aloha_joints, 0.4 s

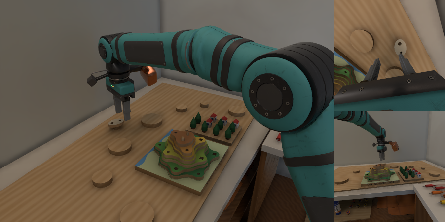R joints -5 30 71 0 79 94, 941 79 44, -1 0 -100, 100 2 -1, 52. Camera 184 407 503, 73 -49 -49, -56 -83 -1
[-0.090, 0.520, 1.241, -0.004, 1.383, 1.642, 0.47]

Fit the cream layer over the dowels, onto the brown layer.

[-0.099, 0.598, 1.161, -0.002, 1.377, 1.650, 0.47]
